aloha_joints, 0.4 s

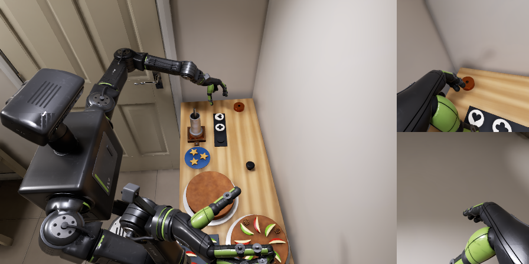R joints 58 14 -2 134 -11 -89 94, 487 -276 572, 94 30 17, 27 -94 20, 96, tips 15 -12 123, 21 106 124, 4 106 125, -13 107 122, -28 104 102. L joints 62 85 -67 104 60 -52 76, 503 462 149, 23 -29 -93, -77 -64 1, 77, tips 15 -1 125, 24 -93 126, 7 -93 125, -10 -40 66, -22 -39 59. Torso joints 466. Base. Camera 416 -413 992, -2 62 -78, 100 -3 -5
[1.089, 1.487, -1.177, 1.811, 1.049, -0.900, 1.319, 0.80, 0.015, -0.001, 0.125, 0.024, -0.093, 0.126, 0.007, -0.093, 0.125, -0.010, -0.040, 0.066, -0.022, -0.039, 0.059, 1.009, 0.243, -0.042, 2.339, -0.196, -1.549, 1.633, 1.00, 0.015, -0.012, 0.123, 0.021, 0.106, 0.124, 0.004, 0.106, 0.125, -0.013, 0.107, 0.122, -0.028, 0.104, 0.102, 0.466, 0.000, 0.000, 0.000]

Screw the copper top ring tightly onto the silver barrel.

[1.192, 1.154, -1.245, 1.425, 0.895, -1.115, 1.153, 0.80, 0.015, -0.001, 0.125, 0.024, -0.093, 0.126, 0.007, -0.094, 0.125, -0.010, -0.040, 0.066, -0.021, -0.039, 0.060, 1.010, 0.243, -0.041, 2.341, -0.196, -1.551, 1.632, 1.00, 0.015, -0.012, 0.123, 0.021, 0.106, 0.124, 0.004, 0.106, 0.125, -0.013, 0.107, 0.122, -0.028, 0.104, 0.102, 0.466, 0.000, 0.000, 0.000]
